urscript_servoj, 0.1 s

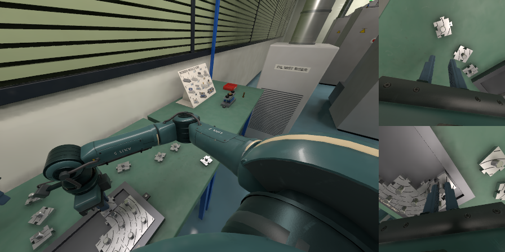R joints 75 9 -84 94 -105 94 2, 406 37 59, 1 0 -100, 99 -15 1, 13. L joints 100 35 -111 67 -76 80 -10, 580 262 110, 0 0 -100, -64 -77 0, 28. Torso joints 402. Base. Camera 96 -56 495, 62 -52 -59, -64 -77 0
servoj([1.3136, 0.1595, -1.4709, 1.6346, -1.8287, 1.6405, 0.0333]) # right
rq_move(224) # right
servoj([1.7477, 0.6071, -1.9337, 1.1665, -1.3295, 1.3908, -0.1779]) # left
rq_move(189) # left
set_torso([0.402])
set_base([0.000, 0.000, 0.0000])

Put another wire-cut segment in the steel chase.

servoj([1.3121, 0.1598, -1.4725, 1.6344, -1.8303, 1.6386, 0.0331]) # right
rq_move(254) # right
servoj([1.7478, 0.6078, -1.9337, 1.1677, -1.3296, 1.3905, -0.1773]) # left
set_base([0.000, 0.000, 0.0005])
